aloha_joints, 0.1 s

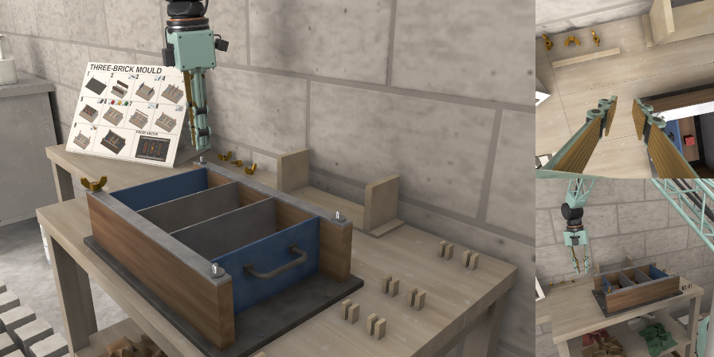R joints -17 41 95 -2 42 44, 829 238 151, 4 -1 -100, -43 -90 -1, 34. Torso joints 159. Base. Camera 164 -610 448, 68 65 -35, 69 -73 -2
[-0.299, 0.720, 1.652, -0.035, 0.732, 0.774, 0.19, 0.159, 0.000, 0.000, 0.000]

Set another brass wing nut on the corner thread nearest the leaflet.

[-0.293, 0.790, 1.541, -0.043, 0.734, 0.686, 0.19, 0.159, 0.000, 0.000, 0.000]
